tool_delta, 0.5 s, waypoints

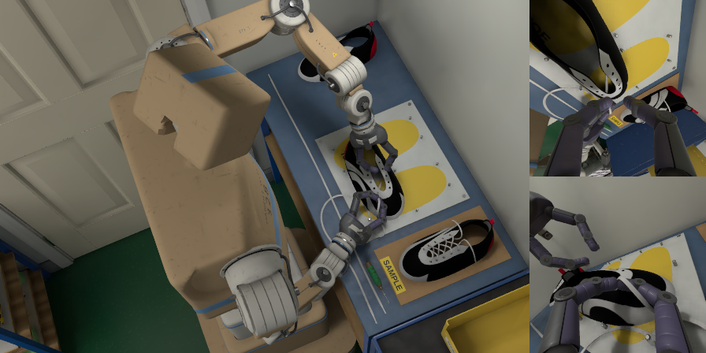R 106 1598 656, 61 4 79, 63 58 -51, 0, tips 0 -7 130, 0 5 131. L 111 1544 715, 28 89 -35, 95 -30 -1, 15, tips 0 16 146, 0 -16 146. Base. Camera 1660, -11 90 41, 99 12 0

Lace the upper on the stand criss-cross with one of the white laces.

R500500500t500505497i500491494 L476469504503521605499t500500501i500500500 B500500500
